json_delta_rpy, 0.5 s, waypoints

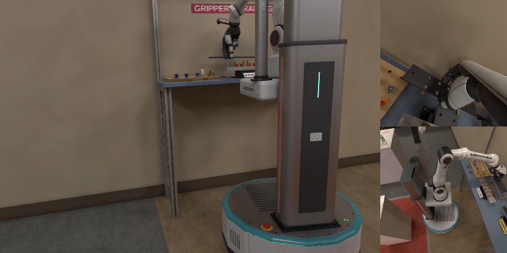R 655 128 995, -1 -5 -100, 100 7 -1, 52, tips 16 43 179, 30 115 178, 5 118 180, -14 53 84, -30 53 78. Base. Camera -1203 552 934, 97 -7 -21, -9 -100 -5

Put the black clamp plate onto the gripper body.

{"arm": {"position": {"x": -48.1, "y": -36.5, "z": 18.1}, "rotation": {"roll": -1.4, "pitch": 0.1, "yaw": -0.8}, "grip": 0.27, "thumb": {"thumb_x": 2.9, "thumb_y": 30.5, "thumb_z": -8.4}, "index": {"index_x": -0.4, "index_y": -15.6, "index_z": -1.8}, "middle": {"middle_x": 0.7, "middle_y": -14.4, "middle_z": -2.7}, "ring": {"ring_x": -0.8, "ring_y": -0.8, "ring_z": 0.7}, "little": {"little_x": 0.9, "little_y": -0.3, "little_z": 0.4}}}
